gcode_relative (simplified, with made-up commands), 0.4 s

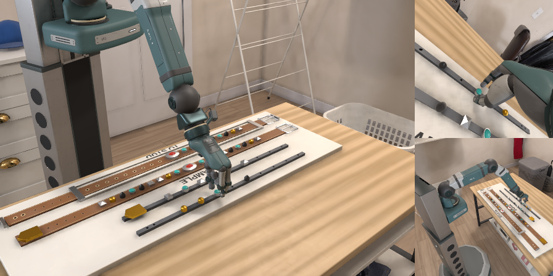R 698 -216 762, 1 -1 -100, 94 -34 1, 15, tips 15 26 125, 15 67 126, 6 43 74. Base. Camera 1165 -978 1382, -48 74 -47, 84 55 0

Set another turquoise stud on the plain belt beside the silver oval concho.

G91 G1 X-0.1 Y0.1 Z-5.5 A0.0 B0.0 C0.0 S14.3
